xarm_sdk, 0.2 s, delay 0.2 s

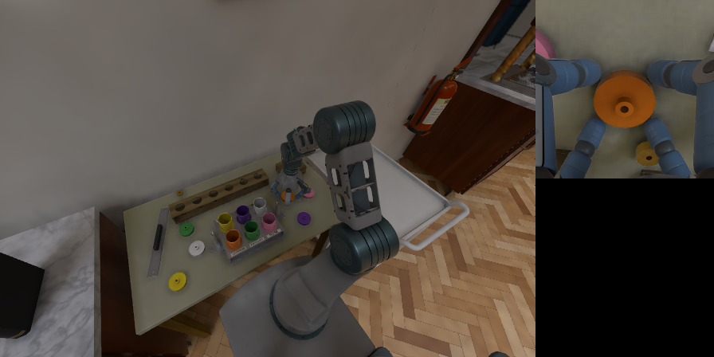R 432 -217 17, 0 0 -100, 60 80 0, 64, tips 0 -42 157, 41 0 157, 0 41 157, -41 0 157. Base. Camera 7 125 753, 57 -32 -76, -49 -87 0
arm.set_servo_cartesian([431.8, -216.8, 17.3, -179.9, 0.0, 143.1])
arm.set_gripper_position(338)
arm.move_thumb(0.0, -41.8, 157.3)
arm.move_index(40.7, 0.0, 157.0)
arm.move_middle(0.0, 41.0, 157.1)
arm.move_ring(-40.9, 0.0, 157.0)
base.move(0.0, 0.0, 0.0)

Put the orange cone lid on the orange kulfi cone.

arm.set_servo_cartesian([431.8, -216.8, 16.2, -180.1, -0.1, 143.2])
arm.set_gripper_position(252)
arm.move_thumb(0.0, -32.5, 157.4)
arm.move_index(33.4, 0.0, 157.0)
arm.move_middle(0.0, 33.4, 157.1)
arm.move_ring(-33.5, 0.0, 157.0)
